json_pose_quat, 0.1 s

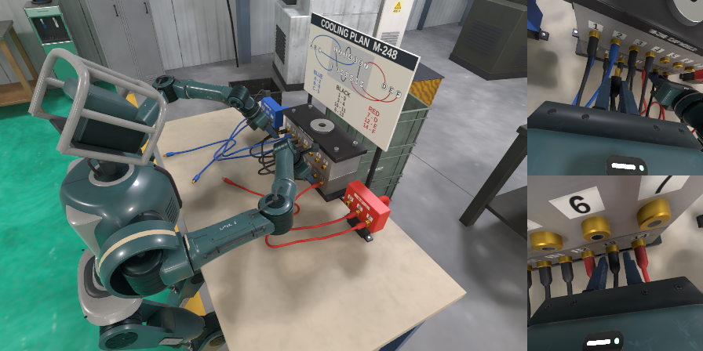R 645 27 61, 57 0 -82, -1 -100 0, 28. L 576 201 174, 58 -14 -80, -3 -99 16, 16. Base. Camera 119 -634 808, 33 67 -67, 90 -44 1
{"right": {"position": [0.645, 0.027, 0.061], "rotation": [0.001, 0.955, -0.003, 0.298], "gripper": 0.028}, "left": {"position": [0.576, 0.201, 0.174], "rotation": [0.080, 0.950, 0.012, 0.303], "gripper": 0.016}, "base": [0.000, 0.000, 0.000]}

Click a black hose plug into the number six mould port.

{"right": {"position": [0.644, 0.027, 0.062], "rotation": [0.001, 0.954, -0.003, 0.299]}, "left": {"position": [0.576, 0.201, 0.175], "rotation": [0.080, 0.950, 0.010, 0.301], "gripper": 0.000}}
